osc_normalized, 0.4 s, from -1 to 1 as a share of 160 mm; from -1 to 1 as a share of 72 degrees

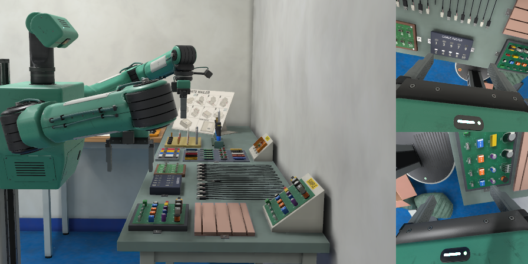R 326 -87 171, 0 -1 -100, 100 -3 0, 110. L 482 281 292, 0 0 -100, 0 -100 0, 110. Camera 487 -1586 503, 3 99 -15, 100 -2 1

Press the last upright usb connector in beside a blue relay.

done
